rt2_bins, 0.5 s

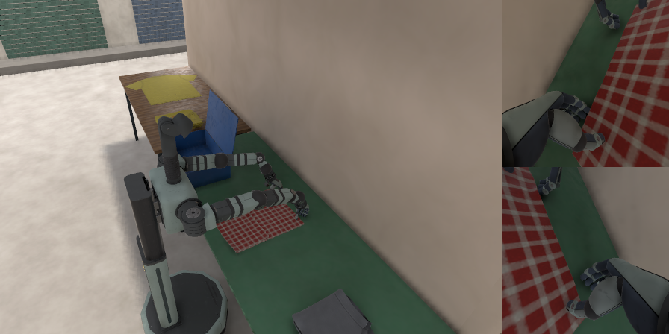R 692 -123 21, -16 -7 -98, 90 41 -17, 40, tips 12 13 104, 18 65 105, 3 65 105, -11 65 103. L 664 104 19, -17 6 -98, -94 29 18, 40, tips 13 -13 105, 17 -65 106, 3 -66 105, -11 -66 102. Base. Camera -162 -1161 1330, 37 71 -59, 89 -45 2

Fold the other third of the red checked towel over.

0 128 128 128 128 128 128 127 128 128 128 128 128 128 128 128 128 128 128 128 123 128 132 128 128 128 128 128 128 128 128 128 128 128 128 128 128 128 128 128 128 128
